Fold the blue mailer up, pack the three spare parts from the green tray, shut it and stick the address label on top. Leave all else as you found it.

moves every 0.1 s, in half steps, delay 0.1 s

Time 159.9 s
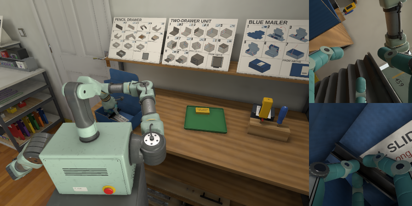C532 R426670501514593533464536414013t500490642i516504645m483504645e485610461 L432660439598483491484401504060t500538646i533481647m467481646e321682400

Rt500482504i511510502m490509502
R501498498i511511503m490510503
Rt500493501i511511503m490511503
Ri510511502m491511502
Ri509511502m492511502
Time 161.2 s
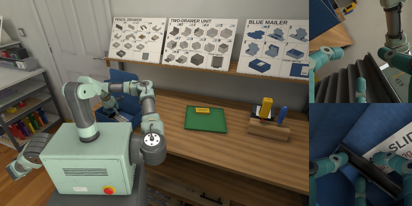C532 R427669502514593534464537414044t500470647i526515646m474515646e485610461 L432660439598483491484401504060t500538646i533481647m467481646e321682400

R500472496t500484500i523519501m476519501
R501442494t500485500i527520500m473520500
R500414491t500490500i523516498m477516498
R498396490i503500499m496500499
R495398487i492492500m507492500
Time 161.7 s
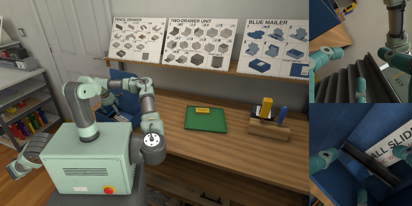C532 R426661501514593533464536414098t500454647i552534646m448534646e485605461 L432660440598483491484401505060t500538646i533481647m467481646e321682400

R498412486503500499500i489490501m511490501
R507432484503502497500i492493500m509493500
R525448478505502493500i496496500
R547460468509506489500
R570466456514506482500
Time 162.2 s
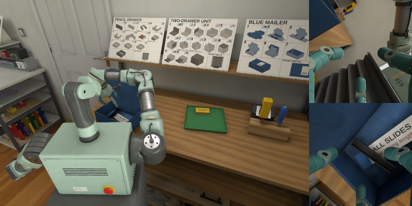C532 R427647499516592535464538415079t500453647i541524647m459524646e485594458 L432660439598483491484401504060t500538646i533481647m467481646e321682400

R590470446519510476500
R604472437523512473500
R618476430524514471500
R627480425524514469500
R633482421525516467500e554448471
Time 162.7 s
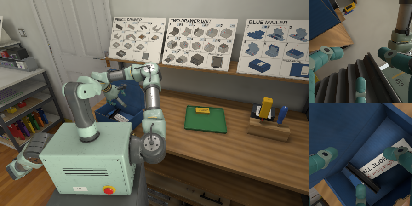C532 R445641488533583545466555423078t500453647i541524647m459524646e494583454 L432660439598483491484401504060t500538646i533481647m467481646e321682400

R635486422524516469500e549450469
R632488423524516471500e542446464
R627490429519516476500e538446462
R618492436515518480500
R607494447511518485500
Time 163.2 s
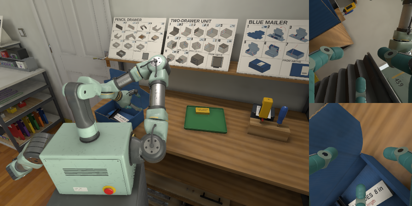C532 R470639474552567553472572436078t500453647i541524647m459524646e504573447 L432660439598483491484401504060t500538646i533481647m467481646e321682400

R596496457507518490500
R589498467505518493500e546484479
R586500474503518497500e549486478
R590502480503520499500
R591504488504522502500
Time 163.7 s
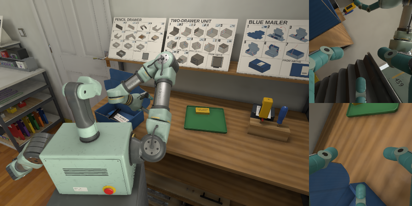C532 R488638467561562549469576443078t500453647i541524647m459524646e512568443 L432660439598483491484401505060t500538646i533481647m467481646e321682400

R594506495505522502500
R595508503507524503500
R598508511507524503500
R600510516507526505500
R602512521508526506500
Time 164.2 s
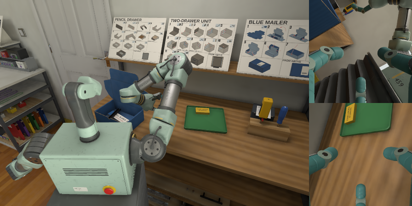C532 R506640466567561542459578452078t500453647i541524647m459524646e526568438 L432660439598483491484401504060t500538646i533481647m467481646e321682400

R603514528508528508500
R604516533509528509500
R605518540509530510500
R607520545509532510500
R606522551509534510500
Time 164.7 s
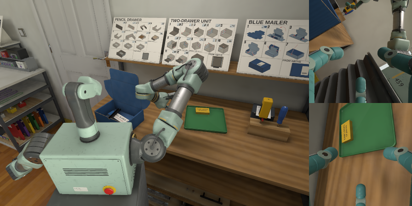C532 R526643472571563532447577464078t500453647i541524647m459524646e542573432 L433660439598483491484401504060t500538646i533481647m467481646e321682400

R608524557507536510500
R608526563507538510500
R607528569506538511500
R606530573506540511500
R606532577506542511500
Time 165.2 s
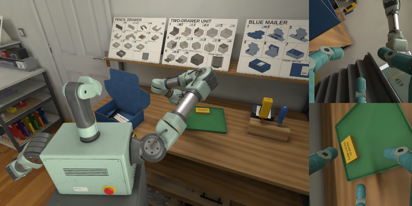C532 R547649483572567517435574482078t500453647i541524647m459524646e552582430 L433660439598483491484401504060t500538646i533481647m467481646e321682400

R606534582504544511500
R603536585502546510500
R594536583500544509500
R584534581501542507500
R560524562500532504500
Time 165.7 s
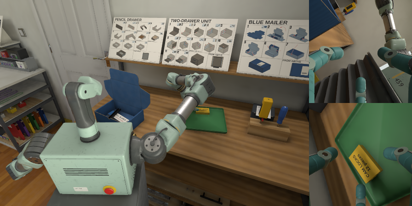C532 R567656498569572496428569504078t500453647i541524647m459524646e552593436 L433660439598484491484401504060t500538646i533481647m467481646e321682400

R534512537
hold
hold
hold
hold
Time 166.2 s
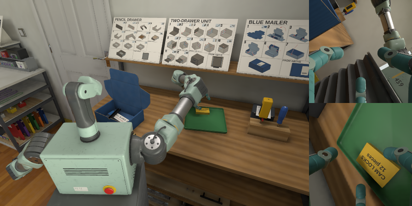C532 R573658504567573488428568512078t500453647i541524647m459524646e546599443 L433660439598483491484401504060t500538646i533481647m467481646e321682400

hold
hold
hold
R496498498
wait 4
R521520498500498500500
